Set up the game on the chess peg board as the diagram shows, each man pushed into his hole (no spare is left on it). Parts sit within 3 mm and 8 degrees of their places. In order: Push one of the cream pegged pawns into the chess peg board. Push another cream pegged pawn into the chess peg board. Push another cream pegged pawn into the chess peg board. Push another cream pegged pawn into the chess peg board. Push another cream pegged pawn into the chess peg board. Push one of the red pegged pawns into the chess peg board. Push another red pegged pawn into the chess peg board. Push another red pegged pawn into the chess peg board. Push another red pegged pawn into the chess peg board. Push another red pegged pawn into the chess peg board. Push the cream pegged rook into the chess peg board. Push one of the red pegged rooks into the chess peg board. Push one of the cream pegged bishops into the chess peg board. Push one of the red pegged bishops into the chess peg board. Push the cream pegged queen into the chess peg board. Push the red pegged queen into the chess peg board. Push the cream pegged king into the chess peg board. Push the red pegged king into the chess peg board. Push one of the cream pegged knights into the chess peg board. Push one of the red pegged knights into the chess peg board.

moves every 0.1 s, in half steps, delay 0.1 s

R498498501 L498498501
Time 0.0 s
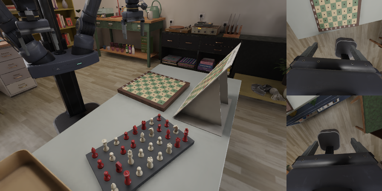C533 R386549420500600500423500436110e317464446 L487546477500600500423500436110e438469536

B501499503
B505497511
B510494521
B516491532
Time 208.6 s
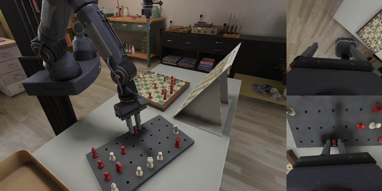C533 R491608355511598487424500436024e447484383 L509546546500600500499500400110e432469547

hold
hold
hold
R498496501
R498484501
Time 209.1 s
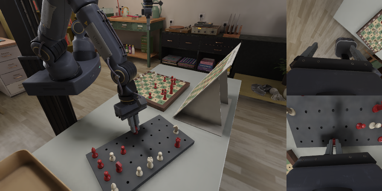C533 R491608355511598487424500436008e447484383 L509546546500600500499500400110e432469547

R498472501500498500500
R502464510500490500500
R507460524500480500500
R513468540500470500500
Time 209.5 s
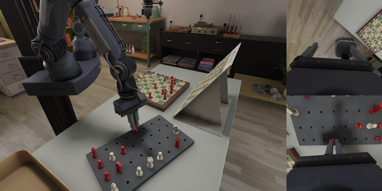C533 R492603356511598487425500433008e444481384 L509546546500600500499500400110e432469547

R518482551500464500500
R522488556500460500500
R521490558500460500500
R520490560500460500500
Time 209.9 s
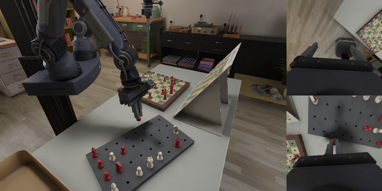C533 R496598365514598490445500417008e441478386 L509546546500600500499500400110e432469547

R520490560502460499500
R520490557502462499500
R518490558500462500500
R520490560500460500500
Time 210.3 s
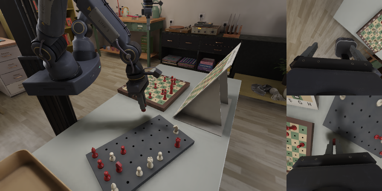C533 R500596378517598495471500404008e441477387 L509546546500600500499500400110e432469547

R520492560500460500500e506506498
R521490558500460500500
R520490557500462500500
R520490560502462499500
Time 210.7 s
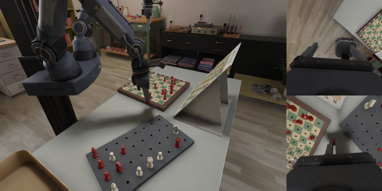C533 R505595390517599500501500400008e442478388 L509546546500600500499500400110e432469547

R518490558502460499500
R518490558500460500500
R518490558500462500500
R518490558500462500500
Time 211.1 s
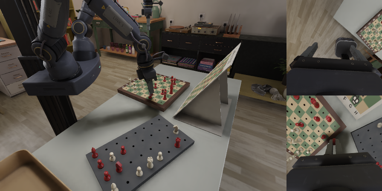C533 R510593403516598505530500405008e445480389 L509546546500600500499500400110e432469547

R517490556500462500500
R518492558500460500500
R520494557502460499500
R517502556502462499500
